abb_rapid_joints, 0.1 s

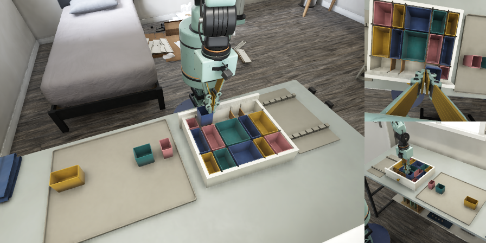R joints 21 33 135 -3 12 -17, 524 -193 132, 0 -1 -100, -3 -100 1, 2. Torso joints 150. Camera 1055 -462 713, -64 18 -75, 32 95 -5
MoveAbsJ [21.0,32.6,135.4,-2.7,11.9,-16.6], vmax, fine, tool0;
g_MoveTo 1.7;
Set_torso [149.9];

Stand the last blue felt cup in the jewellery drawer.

MoveAbsJ [21.1,35.2,135.9,-3.5,8.6,-15.7], vmax, fine, tool0;
g_MoveTo 0.0;
